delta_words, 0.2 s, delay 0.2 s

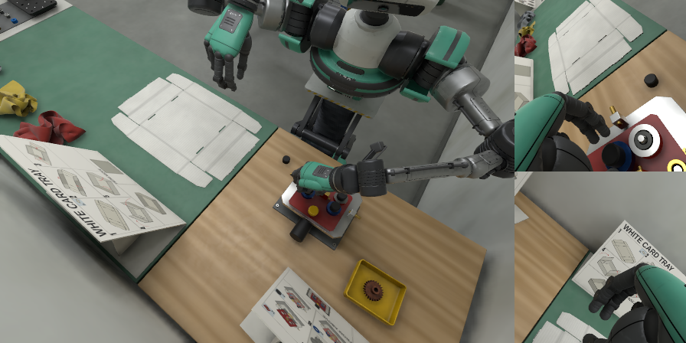R -38 407 462, 0 100 0, -54 0 -84, 23, tips 15 28 124, 24 66 126, 6 66 125, -10 40 66, -21 39 60. L 164 643 313, 1 100 0, 80 -1 -60, 35, tips 15 -21 124, 24 -72 126, 6 -72 125, -10 -40 62, -21 -39 56. Base. Camera 766, 2 87 49, 100 -3 0

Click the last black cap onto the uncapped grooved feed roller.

R right 0t500500500i500501500m500500500l500499500 L left 21 up 18 away 75 tipaway 0 open 1t500500500i500499500m500500500r500500502l500500503 B500500500
